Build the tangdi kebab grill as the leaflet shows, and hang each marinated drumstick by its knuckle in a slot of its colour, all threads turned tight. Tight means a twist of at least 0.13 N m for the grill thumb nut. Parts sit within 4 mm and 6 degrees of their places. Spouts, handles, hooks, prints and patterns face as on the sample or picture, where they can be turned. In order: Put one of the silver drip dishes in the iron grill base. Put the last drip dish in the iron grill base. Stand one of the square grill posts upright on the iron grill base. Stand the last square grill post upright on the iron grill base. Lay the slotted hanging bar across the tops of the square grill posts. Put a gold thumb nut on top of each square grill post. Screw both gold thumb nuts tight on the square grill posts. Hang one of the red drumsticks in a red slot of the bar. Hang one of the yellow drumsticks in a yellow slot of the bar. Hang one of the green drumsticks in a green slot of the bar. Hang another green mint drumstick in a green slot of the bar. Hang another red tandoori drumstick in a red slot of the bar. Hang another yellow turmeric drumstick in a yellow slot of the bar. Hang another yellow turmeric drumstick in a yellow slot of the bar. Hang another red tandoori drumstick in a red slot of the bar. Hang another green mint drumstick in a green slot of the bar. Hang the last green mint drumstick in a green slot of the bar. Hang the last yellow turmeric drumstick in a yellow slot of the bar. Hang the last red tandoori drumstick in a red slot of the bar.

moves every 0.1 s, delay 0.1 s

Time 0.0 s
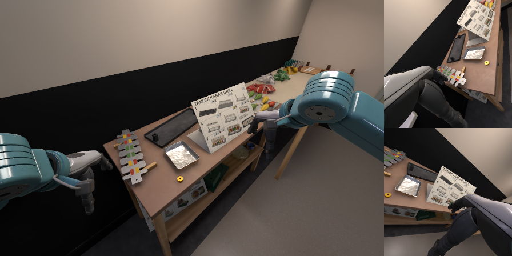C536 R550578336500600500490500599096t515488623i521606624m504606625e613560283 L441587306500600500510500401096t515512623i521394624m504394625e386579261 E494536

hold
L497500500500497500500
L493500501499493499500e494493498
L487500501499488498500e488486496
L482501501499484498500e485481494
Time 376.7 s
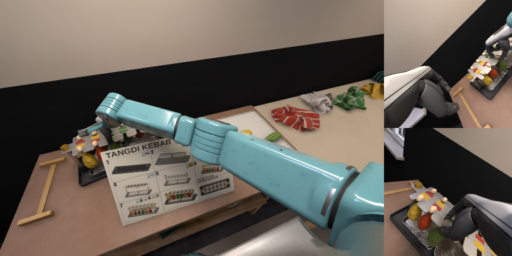C546 R418612346483598489438498578007t515532624i515563625m507545563e510565305 L374574303500600500534500406020t515478624i515429626m506457574e367530208 E480546

R499500504
hold
hold
hold
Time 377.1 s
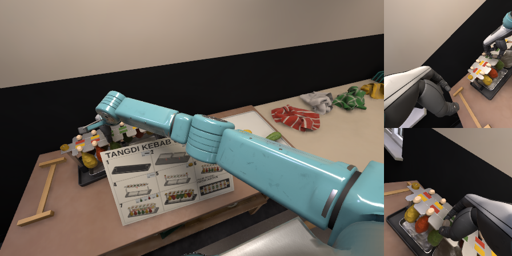C546 R418612347482598489438497578007t515532624i515563625m507545563e509564304 L374574303500600500534500406020t515478624i515429626m506457574e367530208 E480546

hold
hold
R501501500
R502502500t502506499i501495499
R501502501500500499500t500502500i500498500
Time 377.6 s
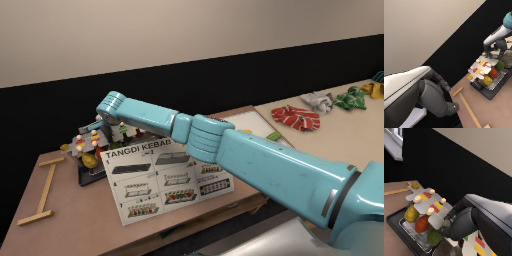C546 R418613347482598489438497578007t515532624i515563625m507545563e510565305 L374574303500600500534500406020t515478624i515429626m506457574e367530208 E480546

Rt500499500i500501500
hold
Rt500498500i500502500
Rt500498500i500502500
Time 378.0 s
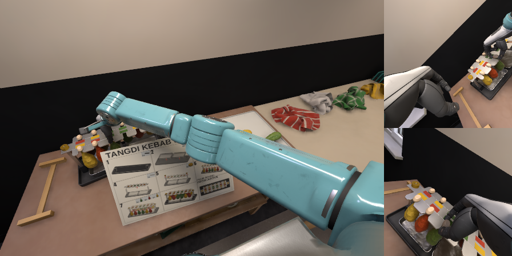C546 R418613347483598489438498578010t515530624i515565626m507545563e509564304 L374574303500600500534500406020t515478624i515429626m506457574e367530208 E480546

Rt500494500i500505500m500499502
Rt500493500i500506500m500500502
Rm500500506
Rm500500506
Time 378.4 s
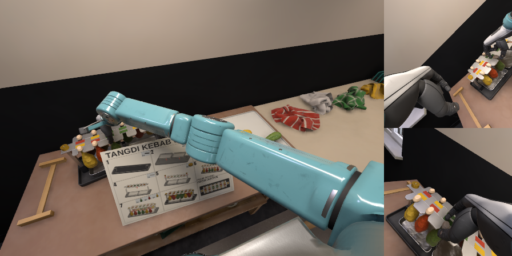C546 R418613347483598489438498578019t515524625i515570626m507545566e509564304 L374574303500600500534500406020t515478624i515429626m506457574e367530208 E480546

Rm500500506
Rm500500502
R500498500m500500502e503496503
R501487500e505490508
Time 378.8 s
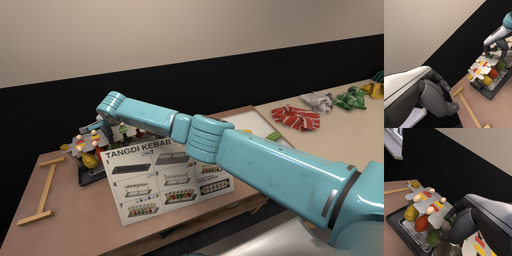C546 R418613347483598489438498578020t515523624i515571626m507545571e509564305 L374574303500600500534500406020t515478624i515429626m506457574e367530208 E480546

R504476501m500500502e510484514
R520477504501501499500e526490522
R539485508501502497500m500500501e541501526
R552491511502503496500m500499501e549506526
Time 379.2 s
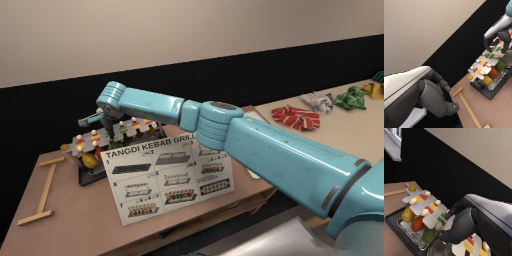C546 R426605348485598491439498579020t515523624i515571626m507545573e519561313 L374574303500600500534500406020t515478624i515429626m506457574e368530208 E480546

R555494511502503496500
R556497511501503495500
R555497511501503495500
R555497512502503495500
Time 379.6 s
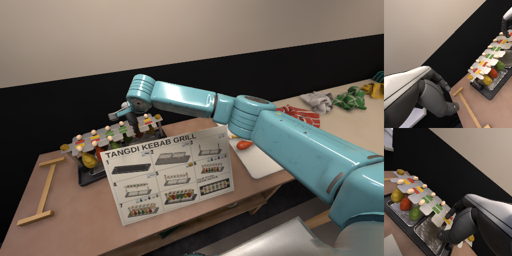C546 R452602354491599495443499582020t515523624i515571626m507544574e540563320 L374574303500600500534500406020t515478624i515429626m506457574e367530208 E480546

R556497512502503495500e546497508
R556497512502503495500m499500501e546495505
R555496511501503495500e544495502
R554496511501503495500e543495499
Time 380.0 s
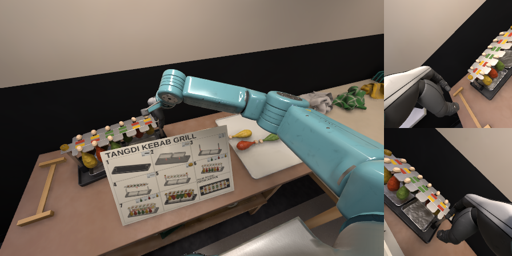C546 R473601358496600498446500584020t515523624i515571626m506544574e559561322 L374574303500600500534500406020t515478624i515429626m506457574e367530208 E480546

R555497511502503495500e543494496
R555497512502503496500e542494494
R555497511502503496500e541493492
R554498511501503495500
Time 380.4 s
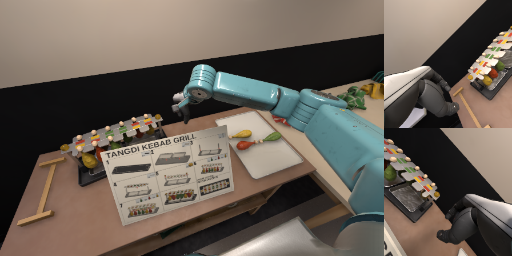C546 R496600363502600501450500587020t515523624i515571626m506544574e577559320 L374574303500600500534500406020t515478624i515429626m506457574e367530208 E480546

R554498511502503495500
R554502510502504495500
R555506510502504495500
R554511509502503495500
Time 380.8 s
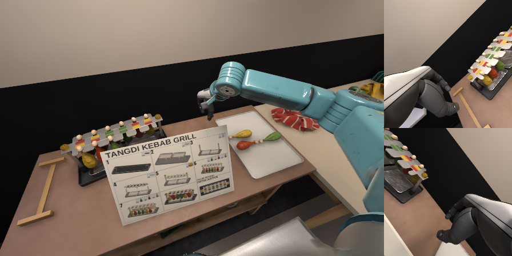C546 R519600367509599504455501589020t515523624i515571626m506544574e592557314 L374574303500600500534500406020t515478624i515429626m506457574e367530208 E480546

R553516508502503495500
R551520507502503495500
R550524507502504495500e525495481
R549527506502504495500
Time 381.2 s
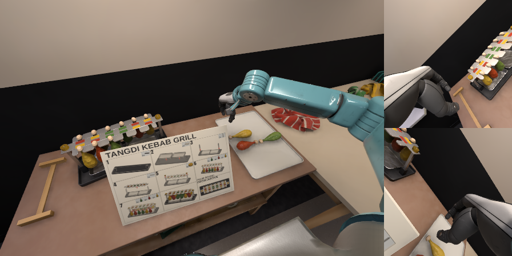C546 R541608370516598506459501591020t515523624i515571626m506544574e604556306 L374574303500600500534500406020t515478624i515429626m506457574e367530208 E480546

R548529505502504495500
R547530505502503495500
R547529505502503495500
R547529505502503495500
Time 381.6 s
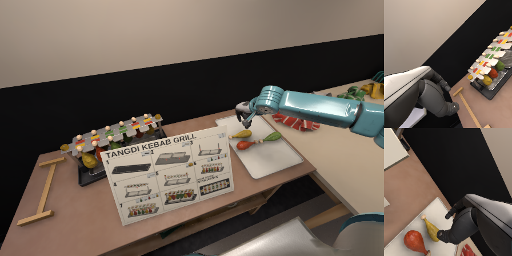C546 R561620373524597508464501593020t515523624i515571626m506544574e611555299 L374574303500600500534500406020t515478624i515429626m506457574e367530208 E480546

R547530505503503496500
R547530505503503496500
R545528504502503495500
R536522504502503496500
